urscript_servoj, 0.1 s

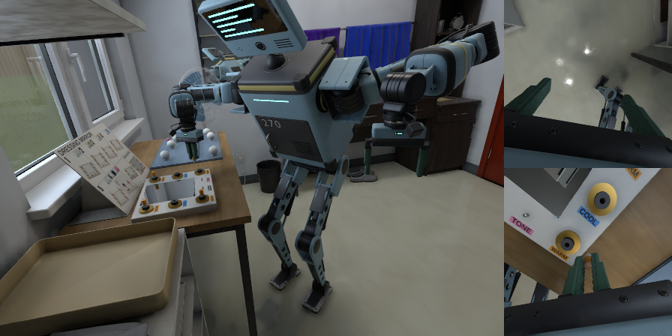R joints 122 75 -97 138 -94 86 43, 351 -309 99, 0 -1 -100, 34 -94 1, 12. L joints 82 125 -55 141 -76 76 -134, 237 460 171, -1 1 -100, 41 -91 -1, 110. Torso joints 362. Base. Camera 927 646 474, -64 -66 -39, -69 72 -9
servoj([2.1249, 1.3158, -1.7002, 2.4117, -1.6475, 1.5052, 0.7557]) # right
rq_move(226) # right
servoj([1.4352, 2.1730, -0.9650, 2.4652, -1.3193, 1.3277, -2.3454]) # left
rq_move(0) # left
set_torso([0.362])
set_base([0.000, 0.000, 0.0000])

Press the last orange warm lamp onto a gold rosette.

servoj([2.0929, 1.2028, -1.6914, 2.4078, -1.6674, 1.4919, 0.8683]) # right
rq_move(254) # right
servoj([1.4365, 2.1745, -0.9647, 2.4666, -1.3185, 1.3274, -2.3453]) # left
set_base([0.000, 0.000, -0.0001])
